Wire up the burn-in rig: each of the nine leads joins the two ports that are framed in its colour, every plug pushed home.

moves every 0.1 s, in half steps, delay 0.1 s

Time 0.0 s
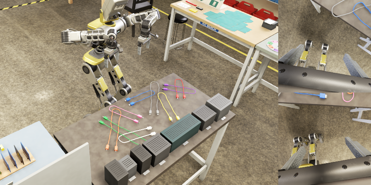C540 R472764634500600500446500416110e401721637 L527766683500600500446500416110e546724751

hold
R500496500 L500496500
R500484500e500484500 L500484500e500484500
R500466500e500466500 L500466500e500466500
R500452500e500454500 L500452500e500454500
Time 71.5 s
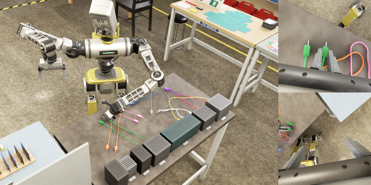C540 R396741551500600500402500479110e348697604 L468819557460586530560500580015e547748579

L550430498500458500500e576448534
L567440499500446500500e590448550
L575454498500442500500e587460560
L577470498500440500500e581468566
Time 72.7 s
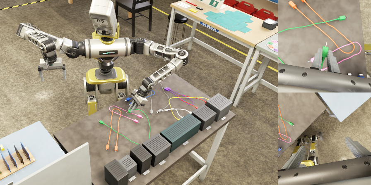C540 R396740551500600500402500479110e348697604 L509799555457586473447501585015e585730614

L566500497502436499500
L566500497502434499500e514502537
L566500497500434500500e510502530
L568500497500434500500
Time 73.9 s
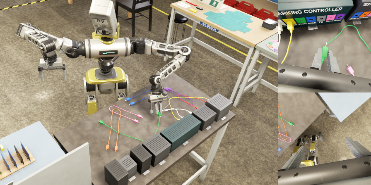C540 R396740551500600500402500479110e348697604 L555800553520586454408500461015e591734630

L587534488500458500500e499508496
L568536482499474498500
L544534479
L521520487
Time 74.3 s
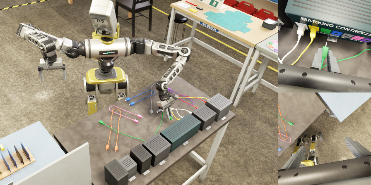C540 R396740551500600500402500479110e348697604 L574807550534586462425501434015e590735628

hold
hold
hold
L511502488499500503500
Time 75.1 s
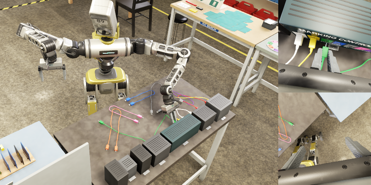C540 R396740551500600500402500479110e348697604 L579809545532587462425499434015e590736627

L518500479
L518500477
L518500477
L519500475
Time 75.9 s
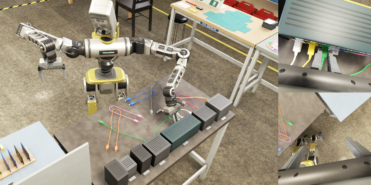C540 R395740551500600500402500479110e348697604 L581809543532588464425500434015e589736625

L499500498
L497500499
hold
hold
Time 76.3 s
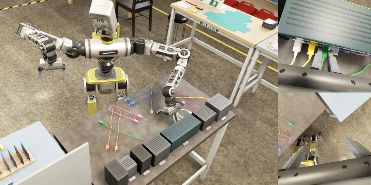C540 R396740551500600500402500479110e348697604 L581809543532587462425499434015e590736625

L497500499500500500511
hold
hold
hold
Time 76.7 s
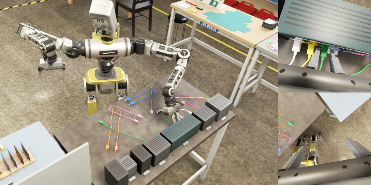C540 R396740551500600500402500479110e348697604 L581809542533587462425499434026e590736625

L496488506
L484470516
L461454528500498500500
L430446538503494503500e499480504
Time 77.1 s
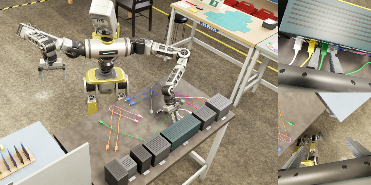C540 R396740551500600500402500479110e348697604 L579806544533587462425499434026e590735627

L405450544506488504507e494476483
L387460546509482508500
L378468546509480510500
L376468545509478510500
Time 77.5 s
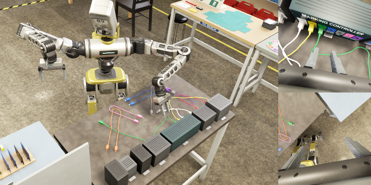C540 R396741551500600500402500479110e348697604 L561796553532589467430499428033e589731624

L375470547509476510500e460482416
L375472547510476511500e450478413
L378472544509480510500e445478415
L383474542508482510500
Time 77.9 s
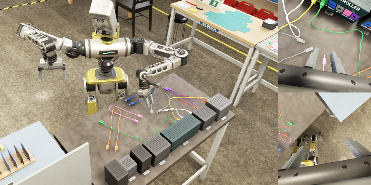C540 R396740551500600500402500479110e348697604 L532789564530593480445499417033e578727603

L406488535504486507500
L438510522504492505500
L468520511
L489512504
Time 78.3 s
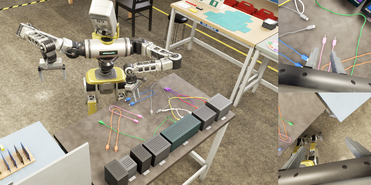C540 R396740551500600500402500479110e348697604 L515787570528595484452500412033e570726594

L498504501
hold
hold
hold
L505522496496500495500
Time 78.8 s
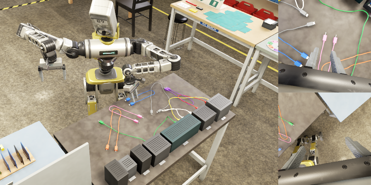C540 R396740551500600500402500479110e348697604 L514789570527595485452500412033e569727593

L513548494494500489500
L518574490490500482500
L522586489488500477500
L518578492489500480500e472538478
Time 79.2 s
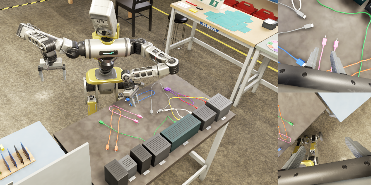C540 R396740551500600500402500479110e348697604 L517800569536591480452500412033e567732590

L513556494491500486500e478526484
L505530496e487516492
L502510499e497506499
hold
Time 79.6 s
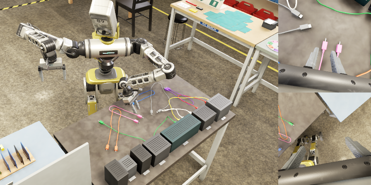C540 R396740551500600500402500479110e348697604 L519811568544586476452500412033e562739587

hold
L511518494
L520538489
L522542489
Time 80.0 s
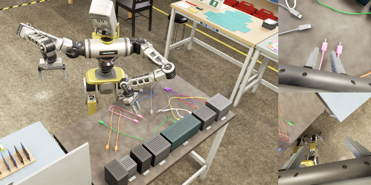C540 R396741551500600500402500479110e348697604 L520813567544587476452500412033e563739587

L518534492
L513522494
L507516496
L504508499
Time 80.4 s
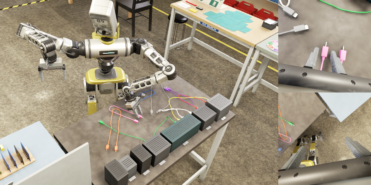C540 R396740551500600500402500479110e348697604 L524820565544587476452500412033e565743589

hold
L500500500
L500500500500500500467
hold
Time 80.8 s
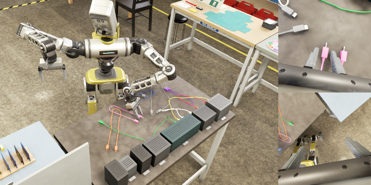C540 R396740551500600500402500479110e348697604 L524820565544587476452500412019e565743589

L500500500
hold
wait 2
L480494511
L462484519e472500480
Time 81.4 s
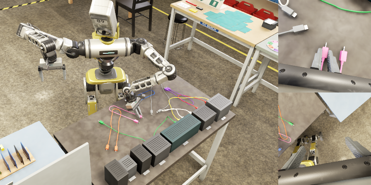C540 R396740551500600500402500479110e348697604 L523820566544587476452500412015e564743589

L461456511500504500500e477480480
L479428492500508500500e495454491
L519418468500516500500
L557424443502520499500
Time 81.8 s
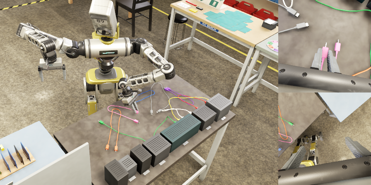C540 R396740551500600500402500479110e348697604 L518809566543587474448500415015e561739586

L581448427502524499500
L589472418500526500500
L594496414498526501500e545486555
L594512414500524500500
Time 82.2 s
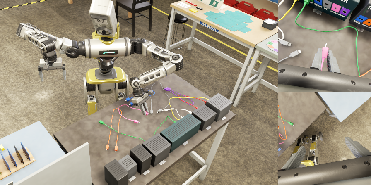C540 R396741551500600500402500479110e348697604 L535800550537587468434500425015e574729597

L588528421499518498500
L574538431499514498500
L555540448
L535534465
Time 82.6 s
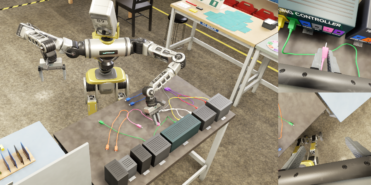C540 R396740551500600500402500479110e348697604 L554807533534587463425501434015e579732604

L515522482
hold
hold
hold
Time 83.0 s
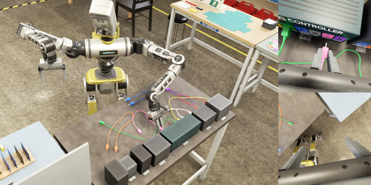C540 R396740551500600500402500479110e348697604 L556809531533587463425501434015e579733603

L509500489501500504500
L518500479504500507500e497494497
L520500479
L517498482
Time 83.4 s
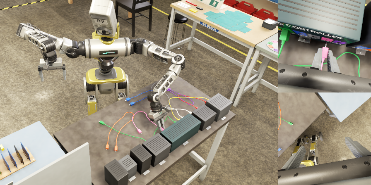C540 R396741551500600500402500479110e348697604 L558809528531588465425500434015e578733603

L515500482
L515500482
L518500479
L518500479
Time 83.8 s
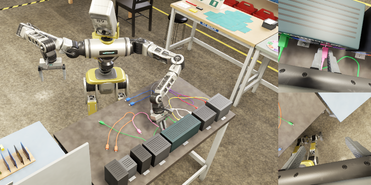C540 R396740551500600500402500479110e348697604 L560809526530589466425500434015e577733602

L520500477
L520500477
L512500486
L506500492495500497500
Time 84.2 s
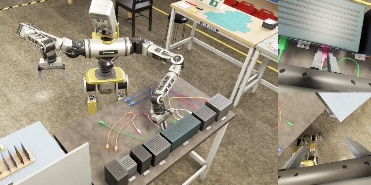C540 R396740551500600500402500479110e348697604 L561809525530589466425500434015e577733601

L503500497
L498500501
hold
hold
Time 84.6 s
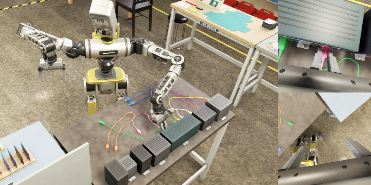C540 R396740551500600500402500479110e348697604 L561809525531588465425500434015e578733602

L498500501500500500511
hold
hold
hold
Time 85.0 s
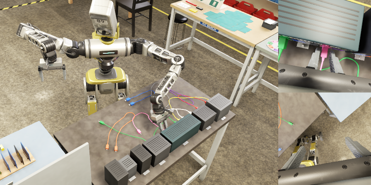C540 R396740551500600500402500479110e348697604 L561809525531588465425500434026e578733602

L499496503
L492482507
L483466514
L461458523500502500500e501472504
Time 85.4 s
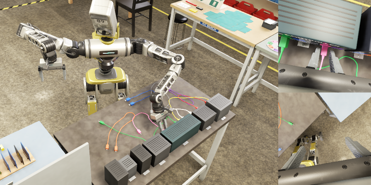C540 R396740551500600500402500479110e348697604 L559806526531588464425500434026e578732603

L438458529500506500507
L413470529499508498500
L395488528497510497500
L389502528497514499500
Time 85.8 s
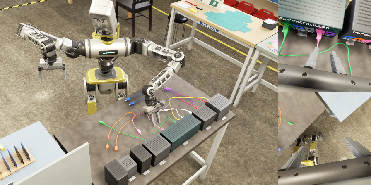C540 R396740551500600500402500479110e348697604 L545799532530588462422500437033e577728602

L391514527499514498500e460504454
L404530523499512498500e450510449
L423542515497508499500
L455546504498506501500
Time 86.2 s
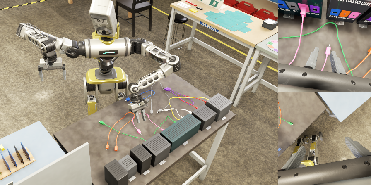C540 R396741551500600500402500479110e348697604 L523804537528587459417500445033e569729592

L482540495
L496524493
L499508496
hold
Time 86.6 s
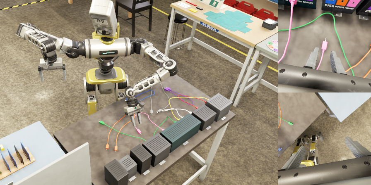C540 R396740551500600500402500479110e348697604 L519810536527586457416500446033e564734588

hold
L508520491502500499500
L515538482
L515542482
L512534486
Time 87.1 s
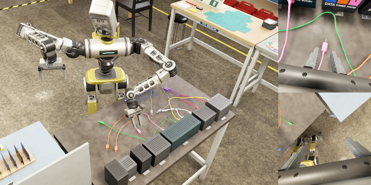C540 R396740551500600500402500479110e348697604 L521814535527587458416500446033e564736588

L509524489e492508494
L506516492
L503506495
hold
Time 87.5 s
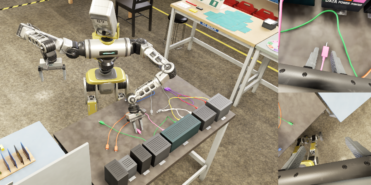C540 R396741551500600500402500479110e348697604 L523820532527587458416500446033e563739587

L500500500
L500500500500500500467
hold
hold
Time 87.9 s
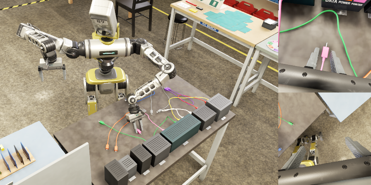C540 R396740551500600500402500479110e348697604 L523820532527587458416500446016e563739587

hold
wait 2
L499476498
L498450494
L496424480500494500500
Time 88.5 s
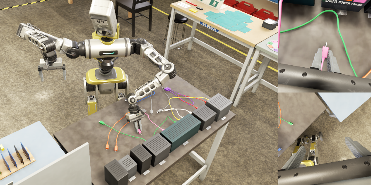C540 R396741551500600500402500479110e348697604 L523819532527587458416500446015e563738587

L493412460499488498500
L486426427499484498500e454466469
L484456400500484500500e436486460
L487500395498486501500e424516455
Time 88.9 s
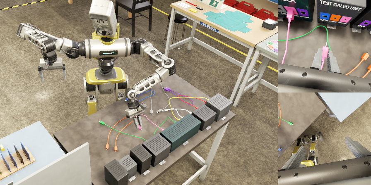C540 R396740551500600500402500479110e348697604 L521802523530586460420501440015e560731585

L495536407498490501500e429536462
L508548434497494499500
L516540459
L512522479
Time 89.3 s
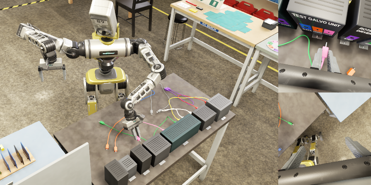C540 R396741551500600500402500479110e348697604 L520806504534587463425501434015e545736577

hold
L500502500
hold
hold
